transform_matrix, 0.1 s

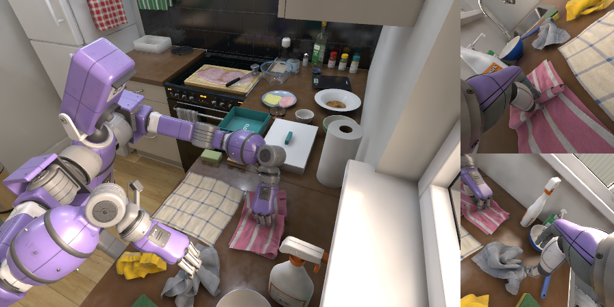R 500 -270 173, 0 0 -100, 100 0 0, 55, tips 15 12 124, 21 82 125, 4 82 125, -13 82 122. L 645 -7 16, 7 -2 -100, 4 100 -2, 0, tips 14 -37 125, 21 -50 126, 2 -48 126, -13 -47 122. Base. Camera 723 -506 754, -24 71 -66, 96 29 -5
right matrix: 0.001 1.000 0.002 0.500 1.000 -0.001 0.001 -0.270 0.001 0.002 -1.000 0.173; gripper: 0.055; thumb: 0.015 0.012 0.124; index: 0.021 0.082 0.125; middle: 0.004 0.082 0.125; ring: -0.013 0.082 0.122
left matrix: -0.997 0.039 0.072 0.645 0.038 0.999 -0.021 -0.007 -0.073 -0.018 -0.997 0.016; gripper: 0.000; thumb: 0.014 -0.037 0.125; index: 0.021 -0.050 0.126; middle: 0.002 -0.048 0.126; ring: -0.013 -0.047 0.122
base: 0.000 0.000 0.000

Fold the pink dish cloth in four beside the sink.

right thumb: 0.015 0.011 0.124; index: 0.020 0.082 0.125; middle: 0.004 0.081 0.125; ring: -0.012 0.082 0.122
left matrix: -0.997 0.038 0.070 0.646 0.037 0.999 -0.020 -0.007 -0.070 -0.017 -0.997 0.014; thumb: 0.020 -0.080 0.102; index: 0.019 -0.025 0.113; middle: 0.006 -0.035 0.118
